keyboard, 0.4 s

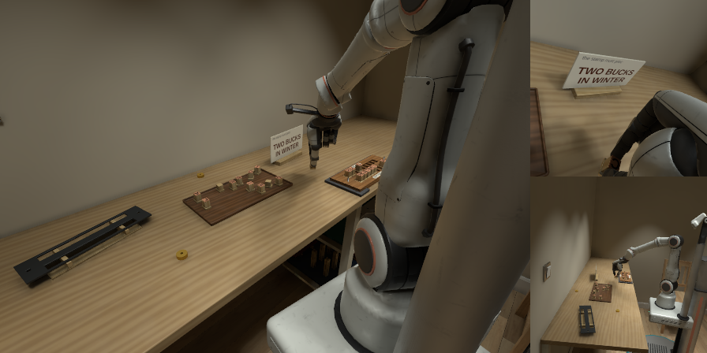R 162 374 854, -1 100 1, 8 -1 100, 4, tips 22 49 176, 22 83 177, 9 64 89, -14 61 80, -31 60 72. Base. Camera 1264, -1 46 89, 100 2 0

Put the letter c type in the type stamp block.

> d37 w9 q10 x4 thumb 0 4 -2 index 0 -4 -1
